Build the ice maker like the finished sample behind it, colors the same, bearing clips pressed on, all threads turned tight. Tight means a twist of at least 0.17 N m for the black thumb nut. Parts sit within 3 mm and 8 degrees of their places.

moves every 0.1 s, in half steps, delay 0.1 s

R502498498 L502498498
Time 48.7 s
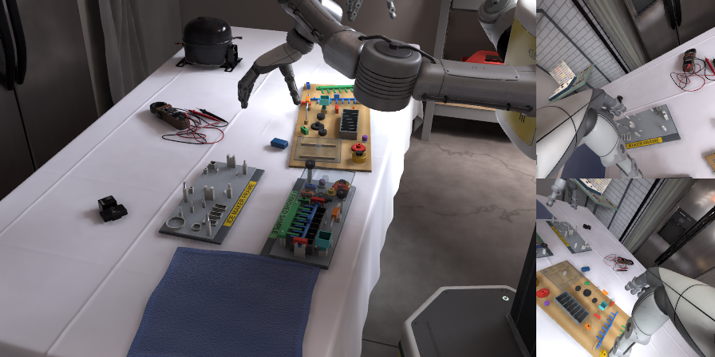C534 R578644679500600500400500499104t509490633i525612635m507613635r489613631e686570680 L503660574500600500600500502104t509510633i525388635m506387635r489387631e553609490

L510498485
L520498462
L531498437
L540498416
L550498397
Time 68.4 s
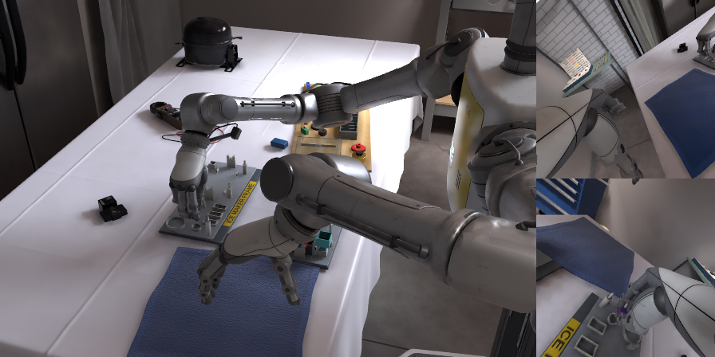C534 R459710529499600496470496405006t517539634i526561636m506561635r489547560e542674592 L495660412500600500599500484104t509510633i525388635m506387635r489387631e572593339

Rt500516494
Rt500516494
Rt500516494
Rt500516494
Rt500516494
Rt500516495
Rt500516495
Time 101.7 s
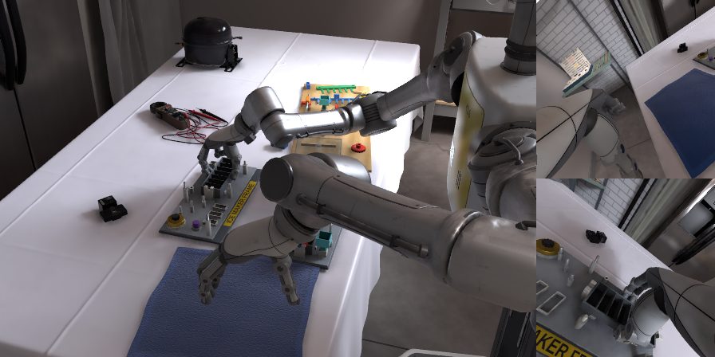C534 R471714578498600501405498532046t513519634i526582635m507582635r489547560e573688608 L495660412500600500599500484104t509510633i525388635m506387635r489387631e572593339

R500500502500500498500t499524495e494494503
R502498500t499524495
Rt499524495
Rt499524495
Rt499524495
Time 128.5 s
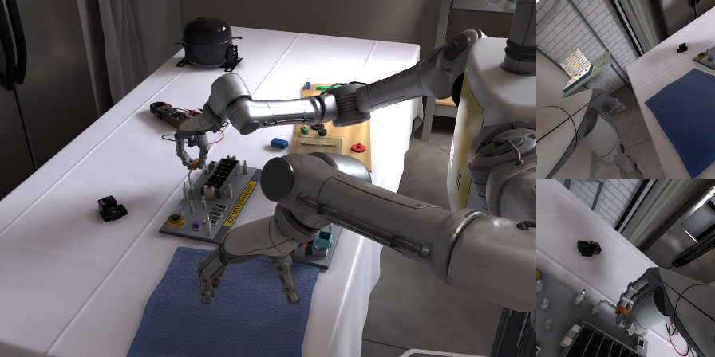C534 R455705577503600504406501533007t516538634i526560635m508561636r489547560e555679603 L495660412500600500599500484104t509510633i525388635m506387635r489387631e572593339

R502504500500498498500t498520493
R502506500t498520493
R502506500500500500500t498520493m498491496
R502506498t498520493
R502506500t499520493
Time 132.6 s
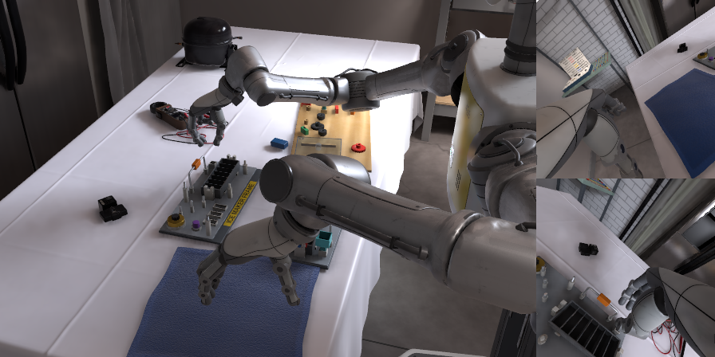C534 R466693588502600504402501519022t515531634i526569635m506570635r489544571e563674614 L495660412500600500599500484104t509510633i525388635m506387635r489387631e572593339

R608500599498468500500
R608500599498468500500
R608500599496468500500
R608500599496468500500
R608500599498468500500
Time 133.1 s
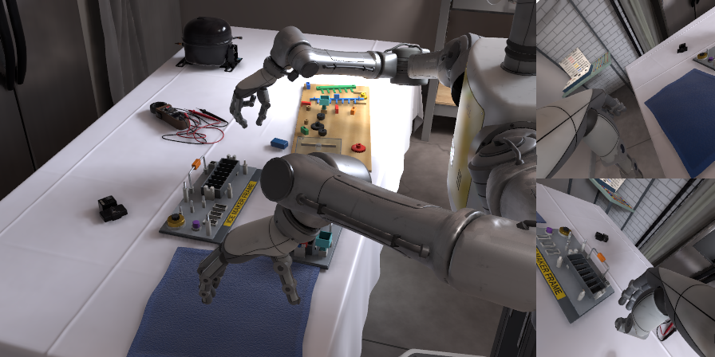C534 R493693613500600503400500490022t515531634i526569635m506570635r489544571e599665632 L495660412500600500599500484104t509510633i525388635m506387635r489387631e572593339

R606500596498468500500
R606504596498470498500
R602512594498470498500e580464501
R591528585498472498500
R577546571498474498500
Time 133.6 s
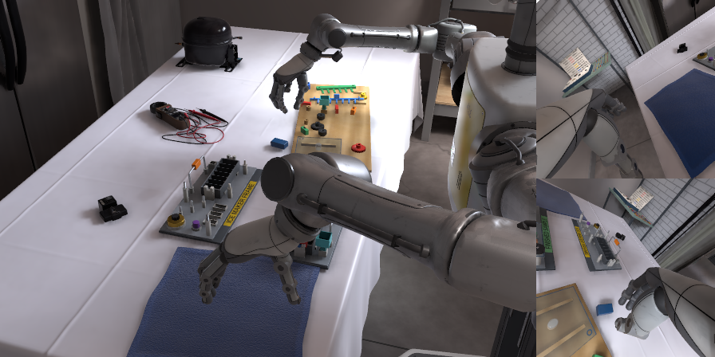C534 R520695637499600501407499463022t515531634i526569635m506570635r489544571e628649637 L495660412500600500599500484104t509510633i525388635m506387635r489387631e571593339

R551558548498480498500
R527564525498486498500
R511556507500492498500
R506542501
R504522498
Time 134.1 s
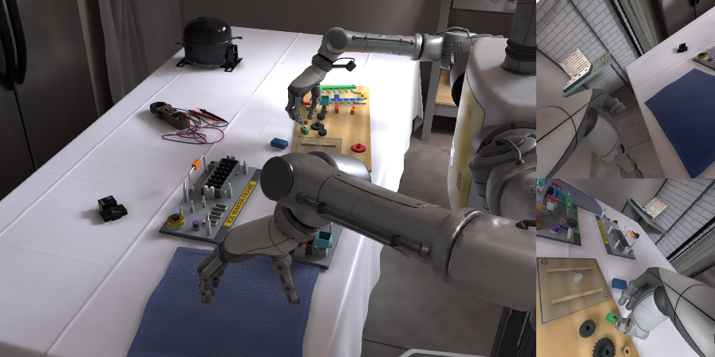C534 R529709645500600500413499450022t515531634i526569635m506570635r489544571e632655635 L495660413500600500599500484104t509510633i525388635m506387635r489387631e571593339

hold
hold
R500498500
hold
hold
hold
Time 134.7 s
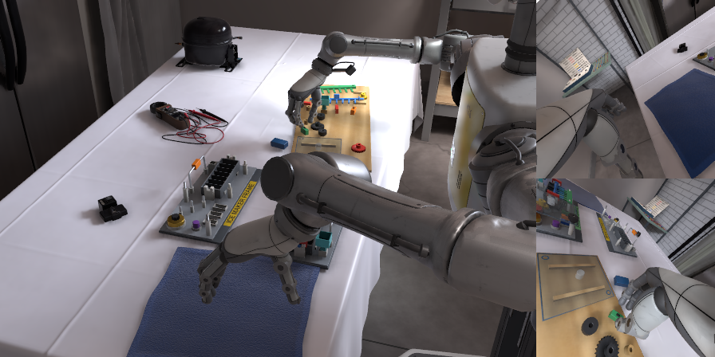C534 R529711646500600500413500451022t515531634i526569635m506570635r489544571e632656634 L495660413500600500599500484104t509510633i525388635m506387635r489387631e571593339

hold
hold
R502496496
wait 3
R500504498500504500500
R500510496500506500500
R502516496
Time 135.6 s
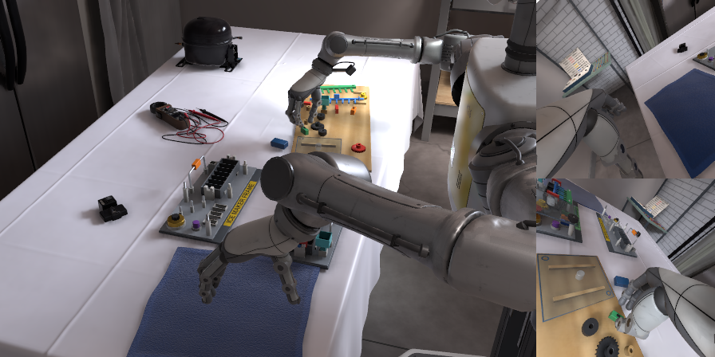C534 R529711645500600500413500451022t515531634i526569635m506570635r489544571e633656634 L495660412500600500599500484104t509510633i525388635m506387635r489387631e571593339

R502518498
R502516500
R500512500
R500508498
R502506498
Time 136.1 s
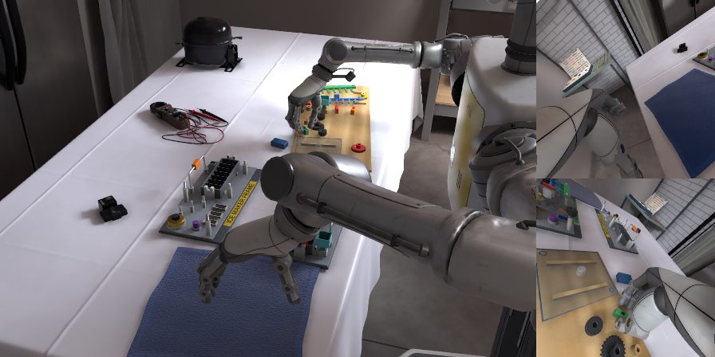C534 R529716645500600500412500453022t515531634i526569635m506570635r489544571e632659633 L495660413500600500599500484104t509510633i525388635m506387635r489387631e571593339

hold
hold
hold
Rt501504500i500498500m500497500
Rt501505500i500496500m500495500
Rt501505500
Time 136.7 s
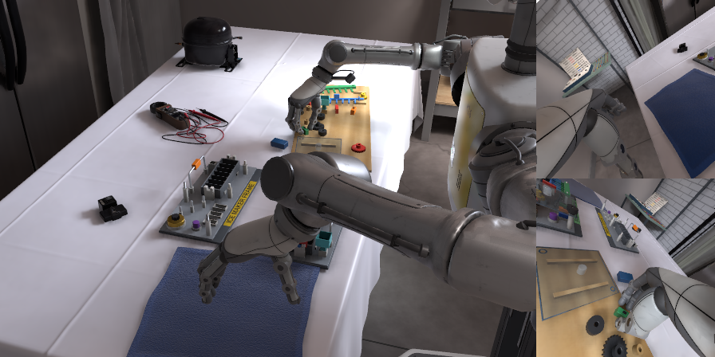C534 R529717645500600500412500453019t516533634i526568635m506569635r489544571e633659633 L495660412500600500599500484104t509510633i525388635m506387635r489387631e571593339

Rt501504500i500496500m500495500
Rt501504500i500496500m500495500
Rt501504500m500495500
Rt500499500i499496500m501500500
Rt500505498i499499499m500498498
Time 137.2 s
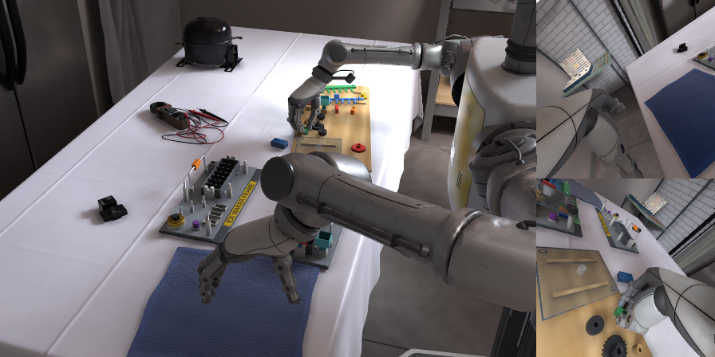C534 R529717645500600500412500453009t516537635i526563635m506562636r489544571e633659633 L495660412500600500599500484104t509510633i525388635m506387635r489387631e571593339

Rt501514495i498495498m500494497r500500497
Rt503523491i498492496m499490495
Rt502522492i498490497r500500497
Rt502521492m499490495r500500497
Rt502520492r500500497
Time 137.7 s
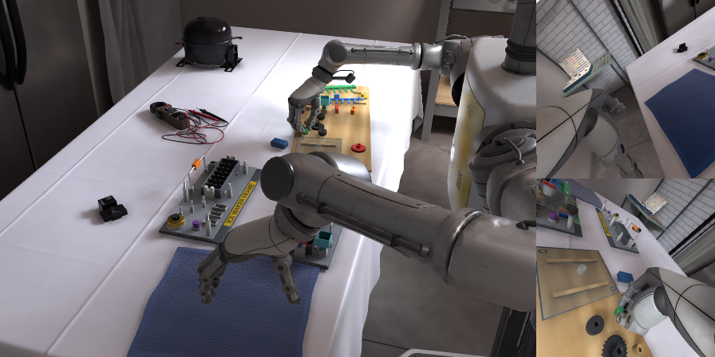C534 R529717645500600500412500453007t517540634i525563635m506562635r489544568e633659633 L495660413500600500599500484104t509510633i525388635m506387635r489387631e571593339

Rt502520492i499490496r500500497
Rt501520493r500501497
R500490498t501520493r500501497
R500474498t501520492r500501497
R499452494502498500500t501520492r500501497
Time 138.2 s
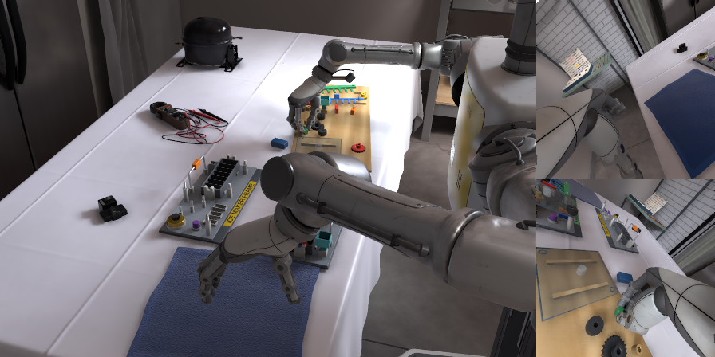C534 R529716645500600500412500453007t517540634i526563635m506562635r489545563e633659633 L495660413500600500599500484104t509510633i525388635m506387635r489387631e571593339

R495436487502494498500t501520492
R482432464502486498500t501520492r500501498
R461440431502480496500t501520492r500501499
R444456403504478496500t501520492
R434474388506476497500t501520492
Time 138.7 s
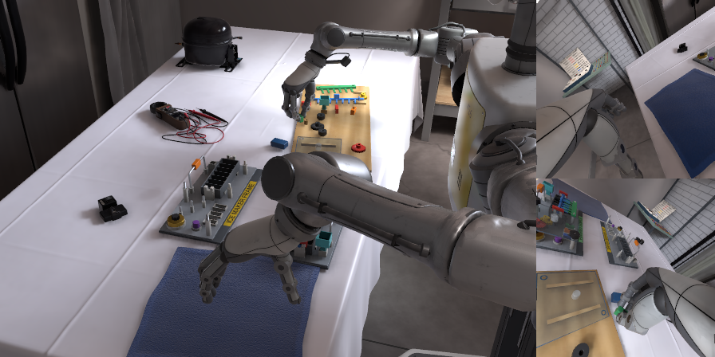C534 R523701635502600503417503444007t517540634i526563635m506562635r489546560e629652636 L495660412500600500599500484104t509510633i525388635m506387635r489387631e571593339

R431488382506474499500t501520492
R431494378504474498500t501520492
R431498378504474498500t500520492
R431498378504474498500t500520492
R431498378506474501500t500520492
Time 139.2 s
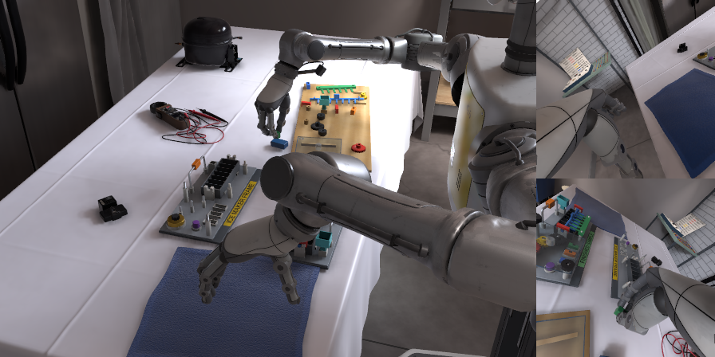C534 R505699605504600509433509427007t517540634i526563635m506562635r489546560e606656636 L495660413500600500599500484104t509510633i525388635m506387635r489387631e571593339

R431498378506476501500t500520492
R431498378506476501500t500520492m500490496
R431498378504474500500t500520492
R433498380504474500500t500520492
R435498382506474501500t500520492
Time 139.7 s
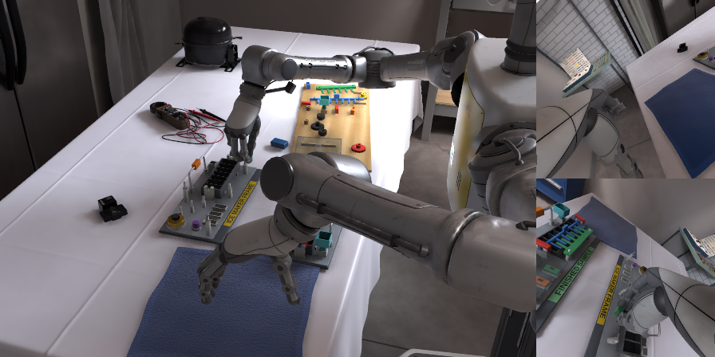C534 R486699574502599515451514414007t517540634i526563635m507562635r489546560e576664626 L495660412500600500599500484104t509510633i525388635m506387635r489387631e571593339

R440502391506476501500t500520492
R446512403506480503500t500520492
R460528429504484502500t500520492m499490495
R478546461502488502500t500520492
R494550485500494502500t500520492
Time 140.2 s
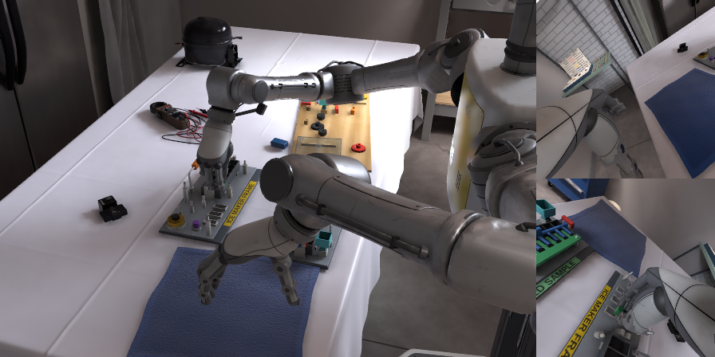C534 R472703549499598520468519407007t517540634i526563635m507562635r489546560e551667609 L495660412500600500599500484104t509510633i525388635m506387635r489387631e572593339

R500544498t500520492
R502526500t500520492
R502512502t500520492
Rt499519492
Rt499519492
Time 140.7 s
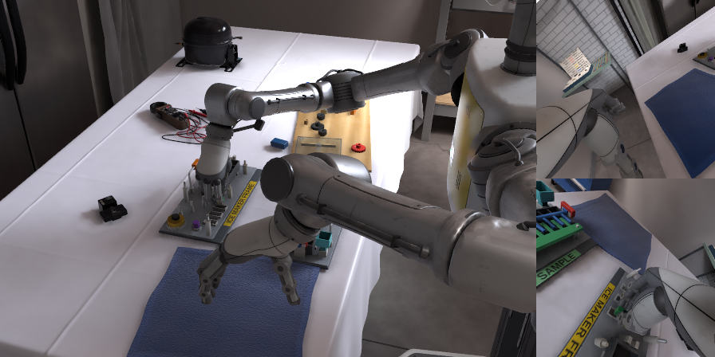C534 R471712548498598520469519407007t517540634i526563635m507562635r489546560e551671606 L495660412500600500599500484104t509510633i525388635m506387635r489387631e572593339

Rt499520492
Rt499520493
Rt499520493
Rt499520493
Rt499520493
Rt499520492
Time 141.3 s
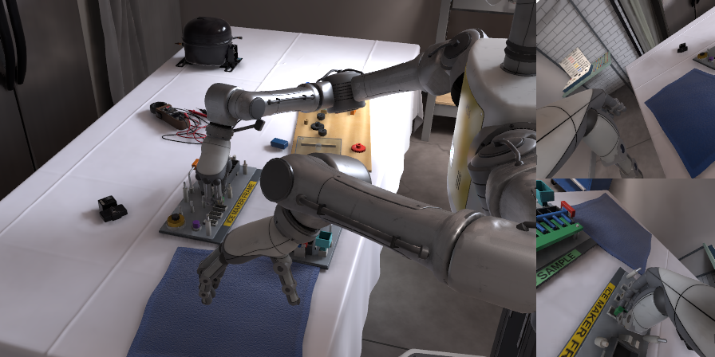C534 R471712548498598520469519407007t517540634i526563635m507562635r489546560e551671607 L495660412500600500599500484104t509510633i525388635m506387635r489387631e572593339

Rt499520492
Rt499520492
Rt499520492
R504500502t499520492
Rt499520492
R502498502t499520492
Rt499519493
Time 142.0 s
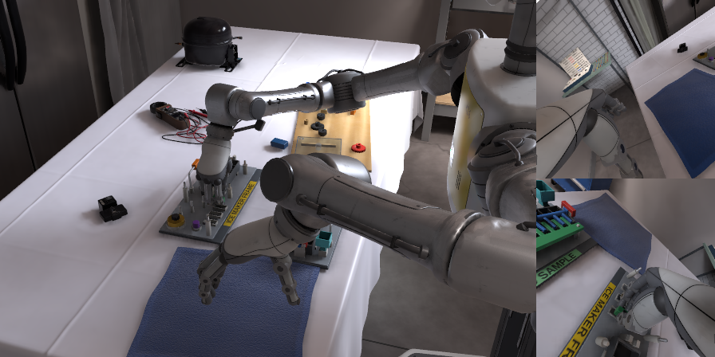C534 R472712549498598520469519407007t517540634i526563635m507562635r489546560e552671607 L495660412500600500599500484104t509510633i525388635m506387635r489387631e572593339

R502498502t499519493
Rt499519493
R504504502500498500500t499520493
R504508500t499520493
R504510500t499520492
R504508500t498520492
R504506498t498520492
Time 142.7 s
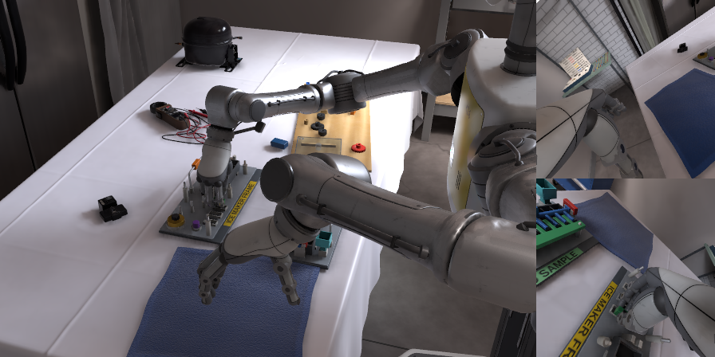C534 R472714549498598520470519407007t517540634i526563635m507562635r489546560e552671607 L495660412500600500599500484104t509510633i525388635m506387635r489387631e572593339

R505502494t498519492
R507500491t498519492
R507500495492500501500t498520493
R504502504482500500500t498520493
R501504510472500499500t498520493
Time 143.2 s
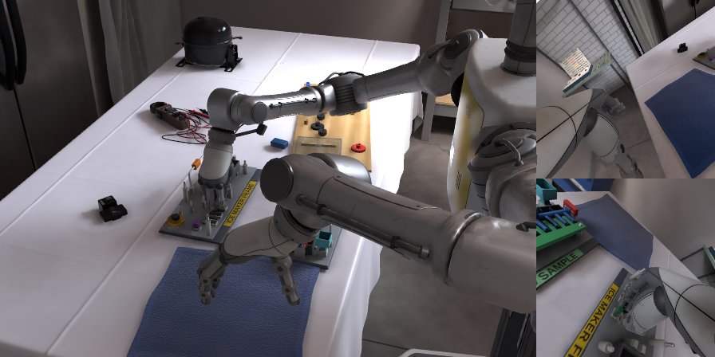C534 R473714547497599517470515406007t517539634i526562635m507562635r489546560e553673606 L495660412500600500599500484104t509510633i525388635m506387635r489387631e572593339

R500504514468500498500t498520492
R501504512474500499500t498520492
R501504510484500498500t498520492
Rt498520492
Rt498520493
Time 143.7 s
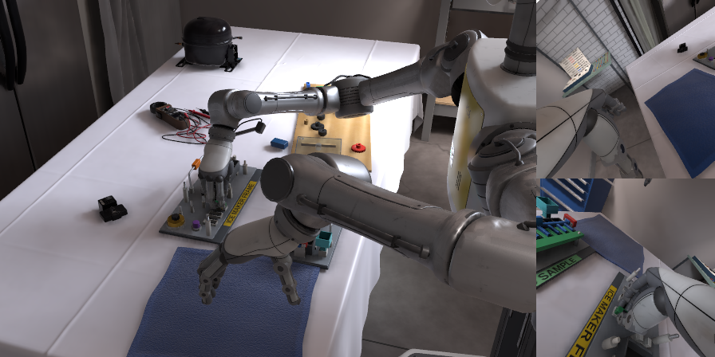C534 R472716549499600496470496405007t517540634i526563635m507562635r489546560e558676608 L495660412500600500599500484104t509510633i525388635m506387635r489387631e572593339

R502502502t498519493
Rt498519493
Rt498520492
Rt498520492
R502498502500500500500t498520492
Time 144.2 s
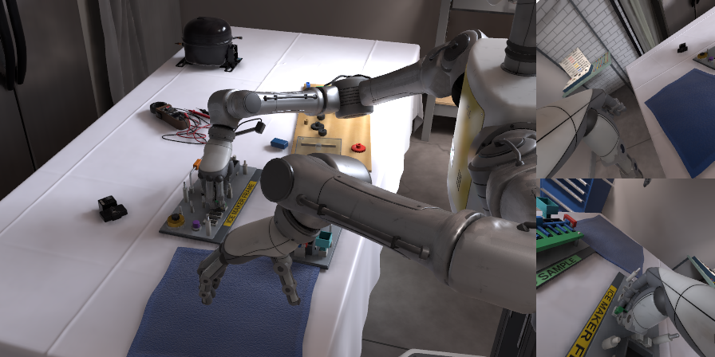C534 R472716549499600496470496405007t517539634i526563635m507562635r489546560e558676608 L495660412500600500599500484104t509510633i525388635m506387635r489387631e572593339

Rt498520492
Rt498519493
Rt497519493
Rt497519493
Rt497519493
Rt497520493
Rt497520493
Rt497520492
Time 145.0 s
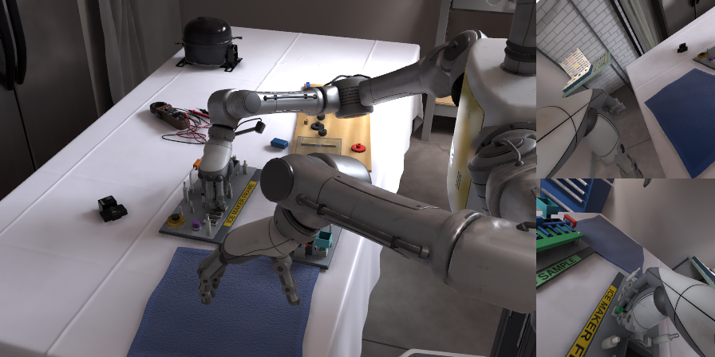C534 R472716549499600496470496405007t517539634i526563635m507562635r489546560e558676608 L495660412500600500599500484104t509510633i525388635m506387635r489387631e572593339

Rt498512496i499495498m500494498
R502500502t500502500i500499500m500499500
R502502502t500499500i500501500m500501500
R502502502
Rt500500499i500501500m500501500
Rt500499500i500501500m500501500
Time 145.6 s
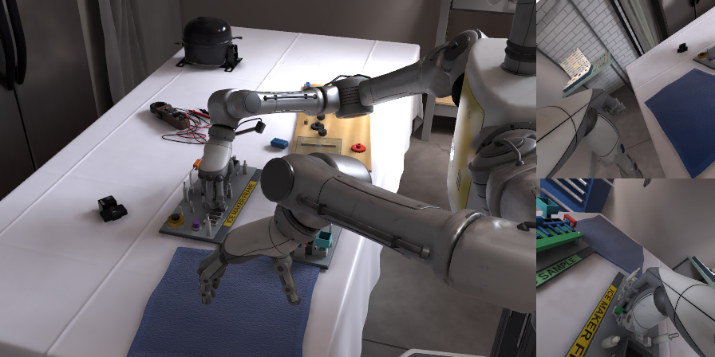C534 R472716549499600496470496405010t516537634i526564635m507563635r489546560e558676608 L495660412500600500599500484104t509510633i525388635m506387635r489387631e572593339

Rt499496500i500504500m500505500
Rt499492500i500507500m500509500r500498504
Rt499494500r500497507
Ri500503501m500504501r500497507
Rm500500501r500499506
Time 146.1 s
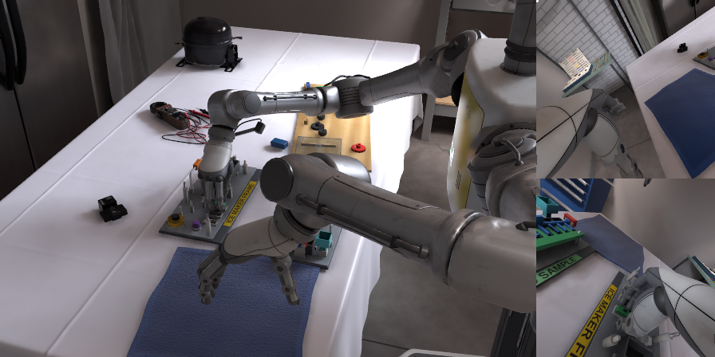C534 R472716549499600496470496405023t515531634i526570635m507571635r489544564e558676608 L495660412500600500599500484104t509510633i525388635m506387635r489387631e572593339

Rr500500505
Rm500499500
hold
R502492500
R502478500
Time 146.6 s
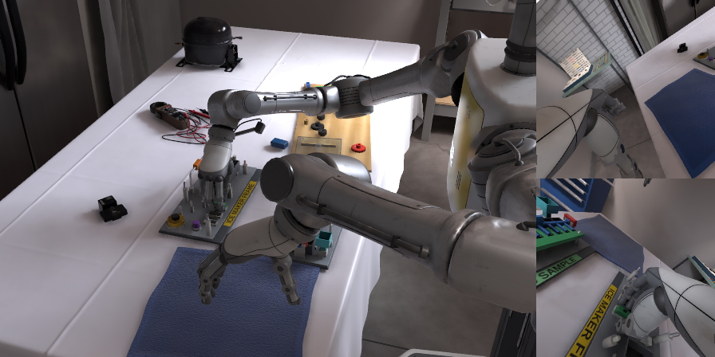C534 R472716549499600496470496405025t515530634i526571636m507571636r489543571e558676608 L495660412500600500599500484104t509510633i525388635m506387635r489387631e572593339

R504460504500504500500
R509442513500514500500
R518438534500524500500
R535448568500536500500
R550466596500544500500
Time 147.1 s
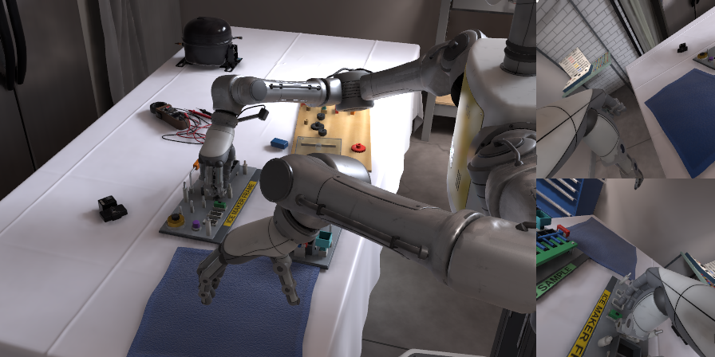C534 R474705552498600497462496408025t515530634i526571636m507571635r489543571e560672613 L495660412500600500599500484104t509510633i525388635m506387635r489387631e572593339

R560482613500550500500
R563494622500552500500
R563500624500554498500
R563500622500554498500
R563500622500552498500e610486528
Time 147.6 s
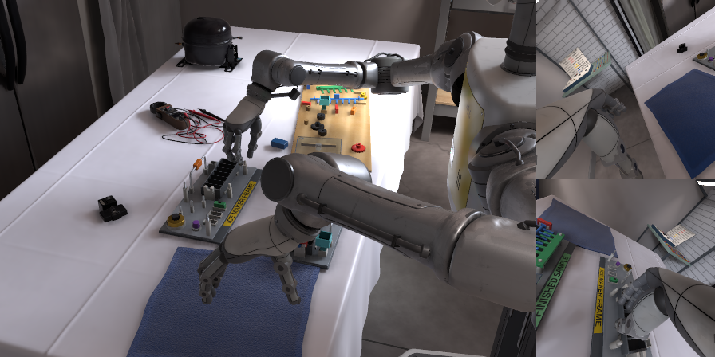C534 R488701581497600498426496433025t515530634i526571636m507571635r489543571e588668628 L495660412500600500599500484104t509510633i525388635m506387635r489387631e572593339

R563500622500552500500
R563500622502554498500
R561500622502554498500
R561500622502552498500
R561502622500552498500
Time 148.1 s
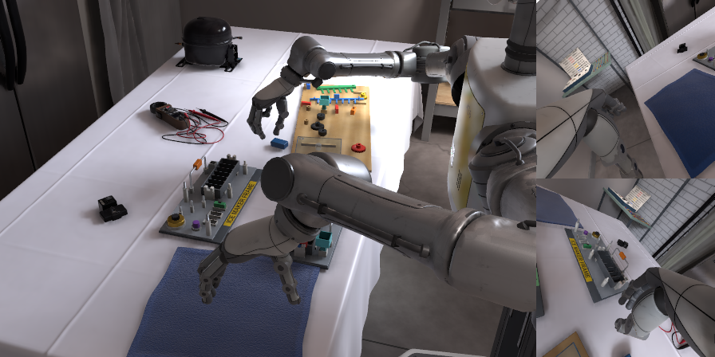C534 R504701612497600499403497475025t515530634i526571636m507571635r489543571e615663634 L495660412500600500599500484104t509510633i525388635m506387635r489387631e572593339

R563502622500554498500e567500491
R563500624502554498500e558506488
R563500624502554498500
R563502624502554498500
R563502622500554498500
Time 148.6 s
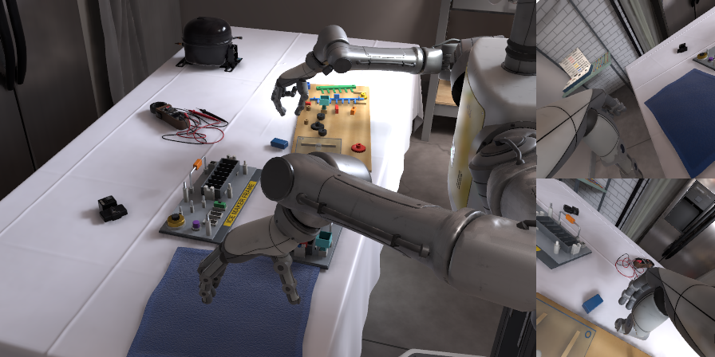C534 R519701644497600500403498522025t515530634i526571636m507571635r489543571e633662632 L495660412500600500599500484104t509510633i525388635m506387635r489387631e571593339

R563502622500554498500
R563502622502554498500
R563502622502554496500
R563502622500554496500
R563500622500554498500
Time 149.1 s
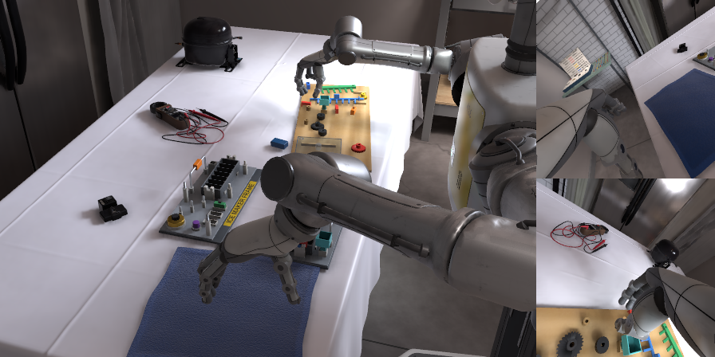C534 R535701676498600500424499565025t515530634i526571636m507571635r489543571e639663630 L495660413500600500599500484104t509510633i525388635m506387635r489387631e571593339

R563500624502554498500
R563502622502554498500
R561502620500554498500
R558506611500552498500
R551516598502546498500
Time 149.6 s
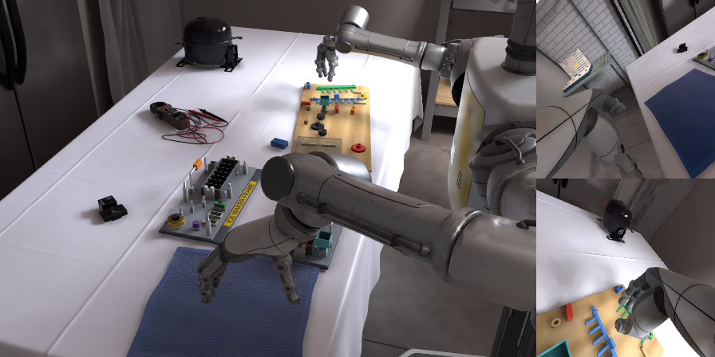C534 R551701708499600499462500593025t515530634i526571636m507571635r489543571e633662632 L495660413500600500599500484104t509510633i525388635m506387635r489387631e571593339

R540530577502538498500
R525546545502526498500e462510502
R512552519502516498500
R504546502
R500532498
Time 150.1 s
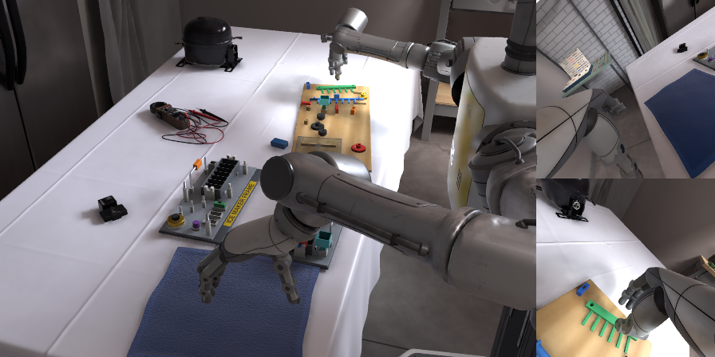C534 R560709725500600500491500600025t515530634i526571636m507571635r489543571e622663633 L495660413500600500599500484104t509510633i525388635m506387635r489387631e571593339

R500516496500500500500
hold
hold
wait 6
R502496496
hold
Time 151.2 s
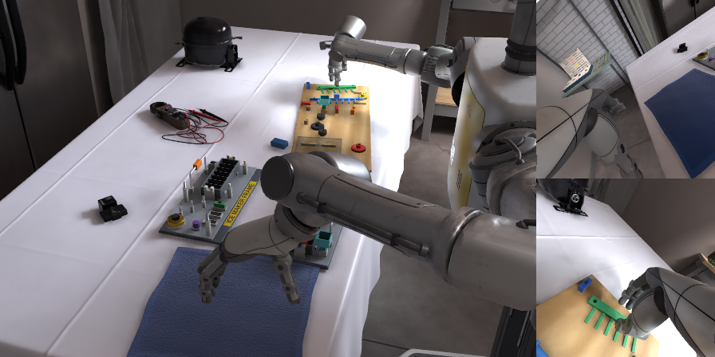C534 R560714725500600500492500600025t515530634i526571636m507571635r489543571e621665632 L495660413500600500599500484104t509510633i525388635m506387635r489387631e571593339

hold
hold
R500502496
R500508496
R502512496
